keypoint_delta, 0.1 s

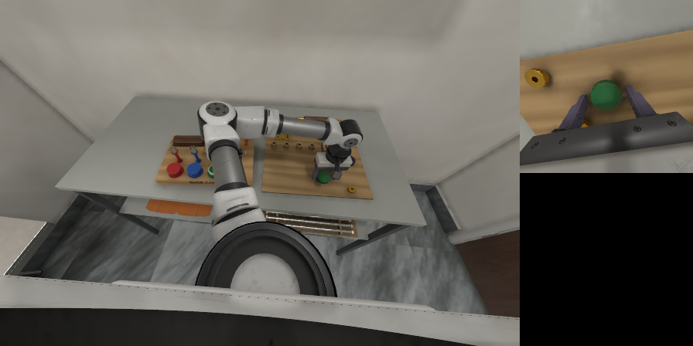R 252 574 371, 0 100 0, -100 0 1, 68. Base. Head 4 56. Camera 597, 0 83 56, 100 0 0

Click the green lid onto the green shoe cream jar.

R500500500474500500526500500 B500500500
